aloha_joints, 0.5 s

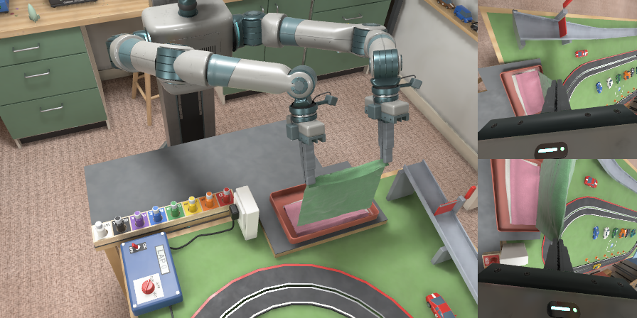R joints 117 -10 -107 48 -80 77 -32, 786 128 272, 47 -1 -88, 88 -1 47, 2. L joints 104 45 -80 78 81 -88 -58, 785 365 269, 47 -1 -88, 88 0 47, 2. Torso joints 558. Camera 1376 -290 1130, -62 23 -75, 33 94 1
[1.819, 0.781, -1.390, 1.363, 1.405, -1.539, -1.004, 0.02, 2.043, -0.181, -1.863, 0.834, -1.395, 1.351, -0.561, 0.02, 0.558]

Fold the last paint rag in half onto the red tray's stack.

[1.769, 0.820, -1.391, 1.438, 1.387, -1.507, -0.967, 0.01, 2.010, -0.159, -1.879, 0.905, -1.419, 1.305, -0.505, 0.01, 0.558]
